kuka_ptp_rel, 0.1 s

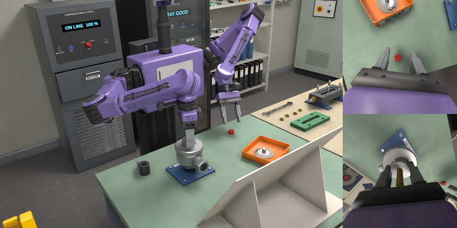R joints 87 45 110 97 38 138 115, 515 -202 135, 0 0 -100, -90 43 0, 48. L joints 151 34 36 144 58 44 77, 409 97 68, 52 -22 -83, -40 -92 0, 52. Torso joints 675. Camera 1247 -690 666, -78 45 -44, 53 85 -7

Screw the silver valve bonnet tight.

R: GRIP(61.6)
